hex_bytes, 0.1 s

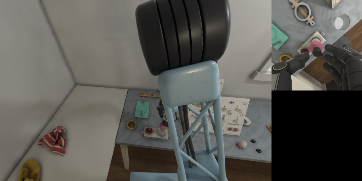R 199 696 475, 2 100 -4, 59 -4 -80, 40, tips 0 -32 176, 30 30 178, 0 31 178, -30 30 178. Base. Camera 1737, 0 68 73, 100 0 0

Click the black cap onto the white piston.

800800800800800800BEC8008137FF8007EA7FF8007E87FC8007EA808800800800
